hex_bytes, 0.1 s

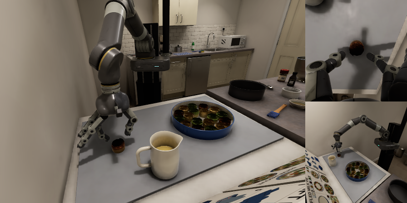R -150 347 447, -3 100 -1, -92 -3 -39, 56, tips 0 -41 176, 30 124 157, 0 39 178, -30 125 157. Base. Camera 435, -2 43 90, 100 4 0

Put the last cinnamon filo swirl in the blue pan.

80480784A802802810A0C800800800800800800800800800800800800800800800
